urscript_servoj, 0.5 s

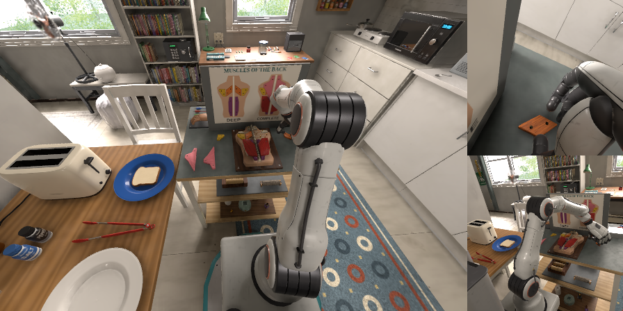R joints 11 24 93 -55 64 92, 674 -225 800, 21 8 -98, -10 -99 -10, 27, tips 24 33 155, 23 100 156, 9 62 106, -14 57 93, -30 55 85. Torso joints 328. Base. Camera 20 149 1392, 66 -6 -75, -9 -100 0
servoj([0.1983, 0.4273, 1.6319, -0.9618, 1.1168, 1.6010])
rq_move(204)
set_thumb([0.024, 0.033, 0.155])
set_index([0.023, 0.100, 0.156])
set_middle([0.009, 0.062, 0.106])
set_ring([-0.014, 0.057, 0.093])
set_little([-0.030, 0.055, 0.085])
set_torso([0.328])
set_base([0.000, 0.000, 0.0000])

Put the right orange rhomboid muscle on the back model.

servoj([0.2001, 0.4291, 1.6479, -0.9642, 1.0875, 1.6271])
rq_move(203)
set_thumb([0.024, 0.033, 0.154])
set_index([0.023, 0.101, 0.156])
set_little([-0.030, 0.056, 0.085])
set_base([0.000, 0.000, -0.0001])
